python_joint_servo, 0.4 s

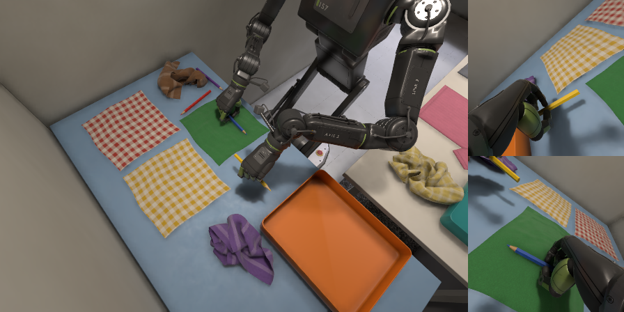R joints 13 13 -34 107 1 -75 40, 457 -69 4, 1 12 -99, 100 0 1, 2, tips 17 34 106, 18 57 108, 7 45 64, -10 42 58, -22 41 52. L joints 51 34 -58 91 31 -71 48, 580 170 81, -1 0 -100, -100 1 1, 0, tips 18 -35 107, 19 -56 108, 6 -44 64, -10 -42 58, -22 -41 52. Torso joints 441. Base. Camera 869 363 830, -34 -32 -88, -76 65 5
right.servo_j([0.219, 0.234, -0.601, 1.864, 0.010, -1.309, 0.704])
right.gripper.move(0.002)
right.move_thumb(0.017, 0.034, 0.106)
right.move_index(0.018, 0.057, 0.108)
right.move_middle(0.007, 0.045, 0.064)
right.move_ring(-0.010, 0.042, 0.058)
right.move_little(-0.022, 0.041, 0.052)
left.servo_j([0.881, 0.587, -1.007, 1.581, 0.541, -1.245, 0.839])
left.gripper.move(0.000)
left.move_thumb(0.018, -0.035, 0.107)
left.move_index(0.019, -0.056, 0.108)
left.move_middle(0.006, -0.044, 0.064)
left.move_ring(-0.010, -0.042, 0.058)
left.move_little(-0.022, -0.041, 0.052)
torso.move(0.441)
base.move(0.000, 0.000, 0.000)

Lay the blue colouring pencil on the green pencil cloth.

right.servo_j([0.223, 0.232, -0.600, 1.875, 0.012, -1.324, 0.703])
right.gripper.move(0.012)
right.move_thumb(0.017, 0.027, 0.106)
right.move_index(0.017, 0.066, 0.107)
right.move_middle(0.007, 0.044, 0.072)
right.move_ring(-0.010, 0.042, 0.061)
right.move_little(-0.021, 0.039, 0.056)
left.move_thumb(0.018, -0.039, 0.105)
left.move_index(0.020, -0.052, 0.105)
left.move_ring(-0.010, -0.042, 0.057)
left.move_little(-0.021, -0.040, 0.053)
